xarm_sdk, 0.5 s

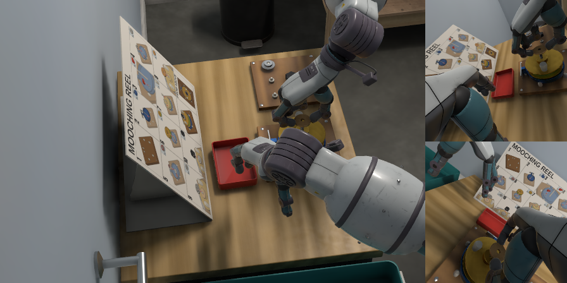R 603 358 101, 0 0 -100, 88 47 0, 18, tips 24 31 133, 25 83 136, 9 55 79. L 633 565 122, 0 0 -100, -78 63 0, 119, tips 21 14 152, 30 -129 154, 5 -130 154. Camera 399 1415 1311, 24 -60 -76, -95 -30 -6
right.set_servo_cartesian([603.5, 357.9, 101.4, -179.8, 0.2, 118.1])
right.set_gripper_position(128)
right.move_thumb(24.3, 31.1, 133.5)
right.move_index(25.5, 83.4, 135.6)
right.move_middle(9.1, 55.3, 78.6)
left.set_servo_cartesian([633.3, 565.4, 121.5, 180.0, 0.0, -128.8])
left.set_gripper_position(850)
left.move_thumb(21.2, 14.4, 151.6)
left.move_index(29.9, -129.5, 153.6)
left.move_middle(5.4, -130.2, 154.3)

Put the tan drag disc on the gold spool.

right.set_servo_cartesian([603.3, 358.6, 89.8, -179.8, 0.2, 118.1])
right.set_gripper_position(21)
right.move_thumb(24.5, 37.1, 131.3)
right.move_index(26.7, 75.3, 133.0)
right.move_middle(9.1, 55.3, 78.5)
left.set_servo_cartesian([633.2, 565.4, 121.6, 180.0, 0.0, -128.8])
left.move_thumb(22.0, 14.8, 151.5)
left.move_index(29.8, -129.2, 153.2)
left.move_middle(5.5, -130.3, 154.3)
